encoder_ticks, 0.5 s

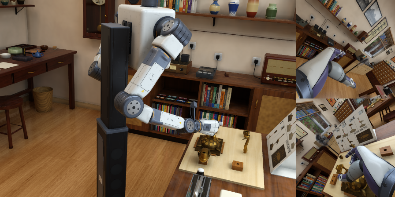R joints -40 4 -1 107 -25 12 109, 362 -175 176, 68 69 -24, 71 -70 -2, 43, tips 15 7 124, 15 87 125, 6 43 74, -10 40 66, -22 39 59. L joints -29 12 86 131 102 -67 43, 265 491 532, 79 -59 -14, -60 -80 -4, 96, tips 15 12 123, 21 -106 124, 4 -106 125, -13 -107 122, -28 -104 102. Torso joints 885. Base. Camera -566 -1277 782, 42 84 -34, 90 -43 6
1590,2093,2041,3271,1763,2188,3284,43,15,7,124,15,87,125,6,43,74,-10,40,66,-22,39,59,1715,2188,3023,3535,3212,1280,2537,96,15,12,123,21,-106,124,4,-106,125,-13,-107,122,-28,-104,102,885,0,0,2048

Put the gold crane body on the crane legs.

1555,2113,2057,3300,1778,2198,3294,44,15,7,124,14,88,125,6,44,74,-10,41,65,-21,39,58,1714,2187,3023,3535,3212,1280,2537,96,15,12,123,21,-106,124,4,-106,125,-13,-107,122,-28,-104,102,885,0,0,2048
